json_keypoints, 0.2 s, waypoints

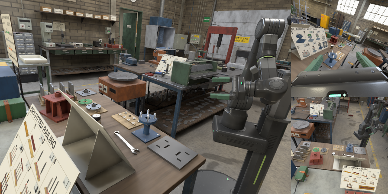R 259 362 342, 98 -9 -17, -2 -92 39, 110. Base. Camera 338 1174 548, 26 -90 -35, -95 -31 9
{"arm": {"points": [141.6, 372.9, 362.9, 260.4, 422.3, 317.2, 258.3, 302.3, 367.3]}, "base": [0.0, 0.0, 0.000]}

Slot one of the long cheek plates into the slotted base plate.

{"arm": {"points": [142.0, 372.9, 362.9, 260.7, 422.3, 317.1, 258.7, 302.3, 367.1]}, "base": [49.3, -40.1, 0.106]}
